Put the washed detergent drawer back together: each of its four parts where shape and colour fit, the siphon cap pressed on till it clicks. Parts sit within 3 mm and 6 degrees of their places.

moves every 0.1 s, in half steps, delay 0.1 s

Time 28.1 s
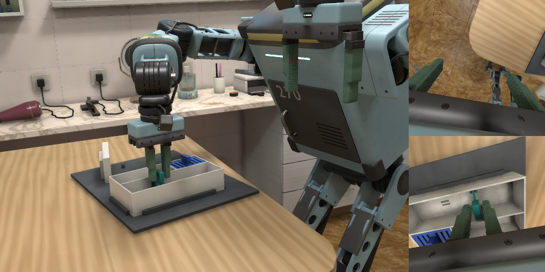C515 R475586478500600500416500445026e480517555 L542530416499600500449500586110e618484428

hold
hold
R490482512500504500500
R477466528500510500514
R456464552500516500500
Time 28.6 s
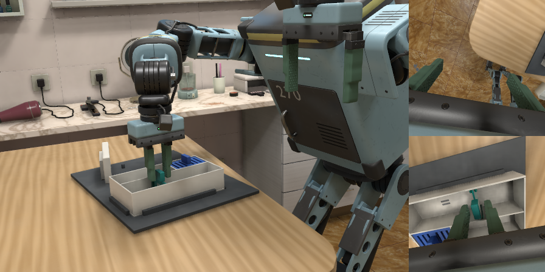C515 R474584479500600500416500446026e479516556 L542530416499600500449500586110e618484428

R438470574501518498500
R429478584500516497500
R431482586498516499500e464480580 Le500500500
R431488586500516500500e471480575
R431488583500516500500e475488573
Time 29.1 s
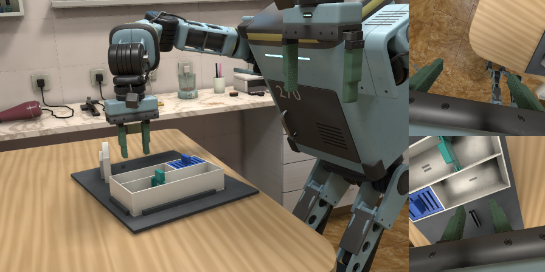C515 R458577498500600500409500460040e469509574 L542530416499600500449500586110e618484428

R429494584501516498500
R429496584503516500500
R440502575502514501500
R451504558500512500500
R473508532500508500500
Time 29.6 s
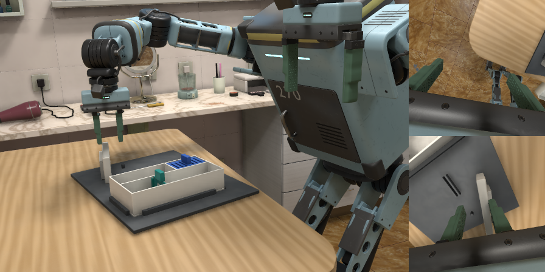C515 R439575520500600500404500473040e463508593 L542530416499600500449500586110e618484428

R491508511
R500504500
hold
hold
hold
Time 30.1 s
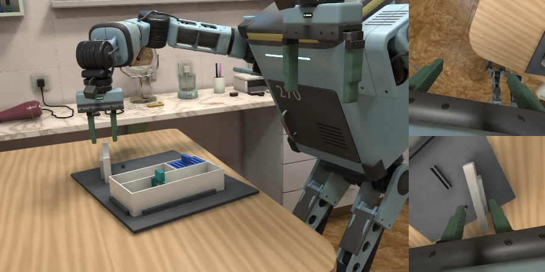C515 R436577524500600500403500477040e462509596 L542530416499600500449500586110e618484428

R500522500
R498542499
R500544500501500498500
R500530500
R500516500
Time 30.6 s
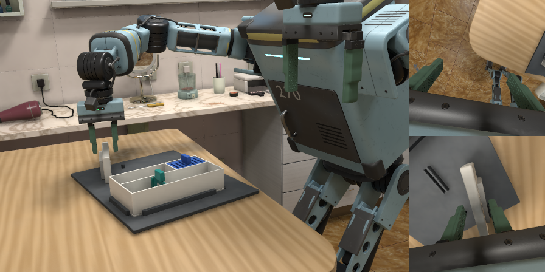C515 R436584524501600501403501477040e462513595 L542530416499600500449500586110e618484428

hold
hold
R500498500500500500460
hold
R500500500
hold
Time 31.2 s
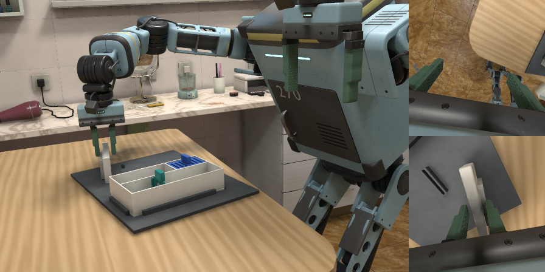C515 R436585524501600501403501477022e462514595 L542530416499600500449500586110e618484428

hold
hold
hold
hold
hold
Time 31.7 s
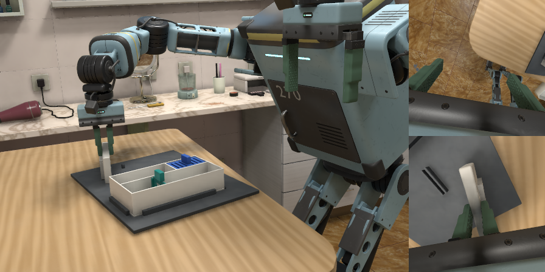C515 R436585524501600501403501477016e462514595 L542530416499600500449500586110e618484428

R500482500
R507462498500496500500
R537444490499492502500e508462506 Le500500500
R569440483500488500500e510452503
R589444478500486500500
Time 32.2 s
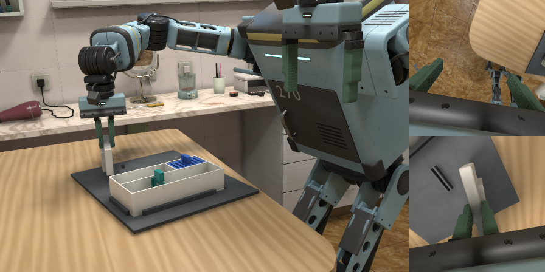C515 R439578523501600500403501474016e462510596 L542530416500600500449500586110e618484428

R597454474501486498500
R601462473501486498500
R603466471498486499500
R605472471498488499500
R607476472501488498500
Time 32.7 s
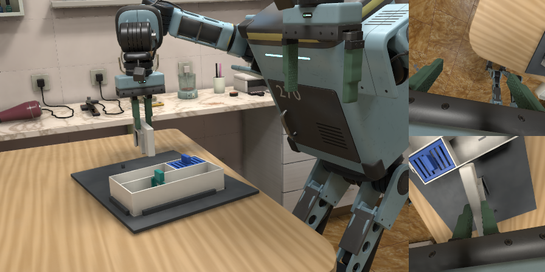C515 R465566517500600500408500461016e466500594 L542530416499600500449500586110e618484428

R608482471501486498500e522472458
R607492469500486500500
R605504471500488500500
R598516473498488499500
R576530480498488499500
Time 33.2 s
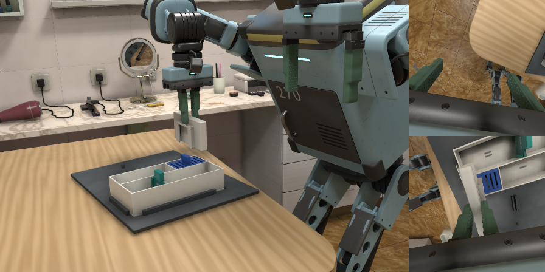C515 R495562509500600501413501451016e471494582 L542530416499600500449500586110e618485428

R548536486500490500500
R521526494
R506514500
hold
hold
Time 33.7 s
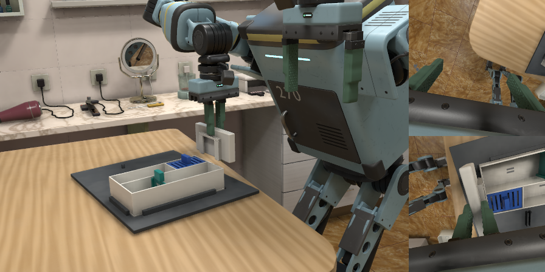C515 R507569506500600501417501445016e473496574 L542530416499600500449500586110e618485428

hold
R500508500
R500514500501500498500
R500516500
R498516499
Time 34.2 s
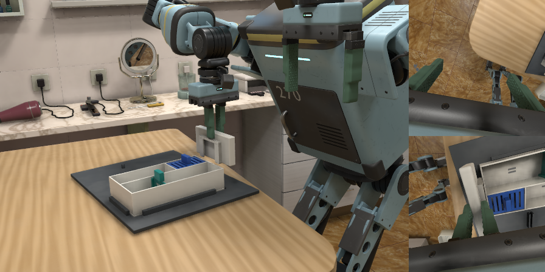C515 R507571506501600501417502445016e473497574 L542530416499600500449500586110e618485428

R500520500
R500526500
R500534500e498512493
R500540500e499512492
R500542500
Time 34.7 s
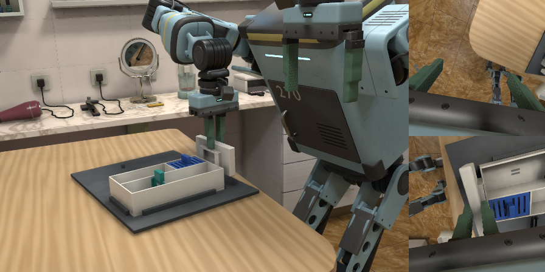C515 R506578506501600501417501445016e472500573 L542530416499600500449500586110e618484428

R500540500
R500534500
R500530500
R500530500
R499536502
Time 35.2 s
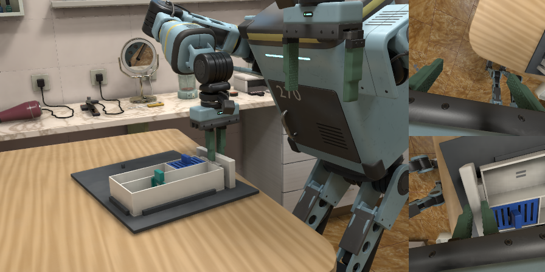C515 R507585506500600501417500445016e472503571 L543530417499600500449500586110e618484428

R499538502
R497536500
R497526500
R497514500
R497508500
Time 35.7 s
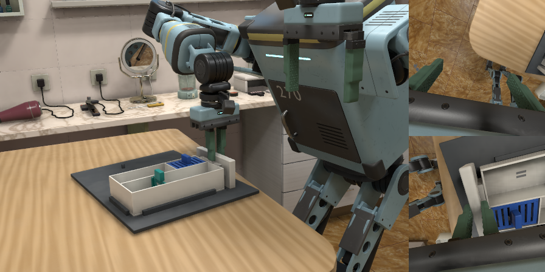C515 R507585506501600501417501445016e472503571 L543530417499600500449500586110e618485428

R500504500
R500502500
hold
hold
R500502500500500500516
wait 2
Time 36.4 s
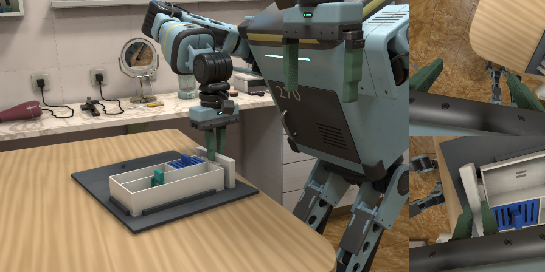C515 R507585506501600501417501445020e472504571 L542530416499600500449500586110e618485428

hold
hold
hold
R500480500
R500454500500500500540
R500424500500500500540
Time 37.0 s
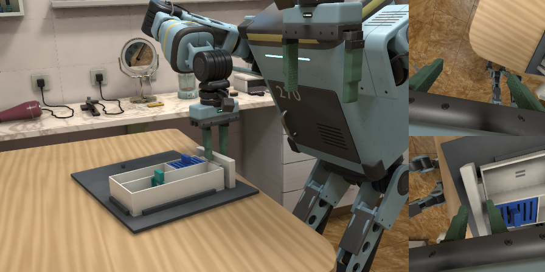C515 R507582506501600501417501445032e472503571 L542530416499600500449500586110e618485428

R500406500500500500540e510452519
R500418500500500500531e511458515
R502444501e508474509
R502474501e503488505
Re502496501
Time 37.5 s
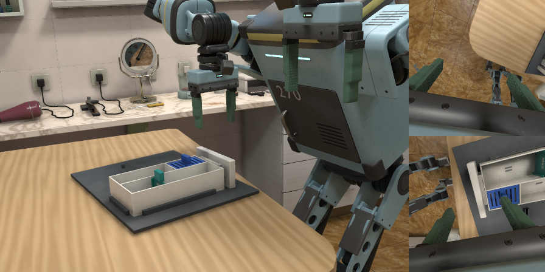C515 R507563507501600501417501445080e474493576 L543530416499600500449500586110e618484428

hold
hold
hold
hold
hold
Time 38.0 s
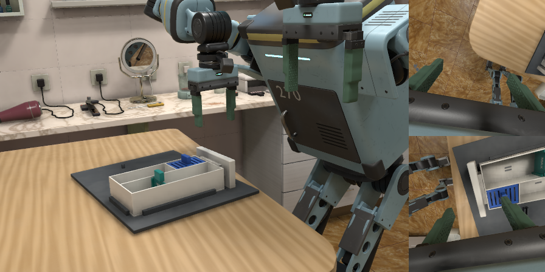C515 R507562507501600501417501445080e474493576 L542530416499600500449500586110e618484428

hold
hold
hold
hold
hold
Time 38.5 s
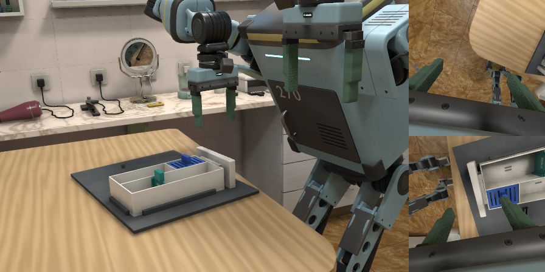C515 R507563507501600501417501445080e474493576 L542530416499600500449500586110e618484428

done
